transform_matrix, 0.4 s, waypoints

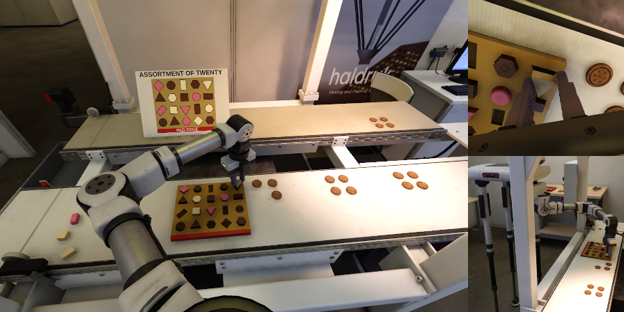R 748 -54 48, -1 0 -100, 52 -85 -1, 27. Base. Head -4 42. Camera 253 -6 618, 74 -5 -67, -7 -100 0
matrix: 0.854 0.521 -0.011 0.748 0.521 -0.854 0.004 -0.054 -0.007 -0.009 -1.000 0.048; gripper: 0.027
base: 0.000 0.000 0.000
head: -0.068 0.739

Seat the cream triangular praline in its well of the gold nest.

matrix: 0.853 0.521 -0.011 0.748 0.521 -0.854 0.003 -0.053 -0.008 -0.008 -1.000 0.044; gripper: 0.023
head: -0.068 0.741
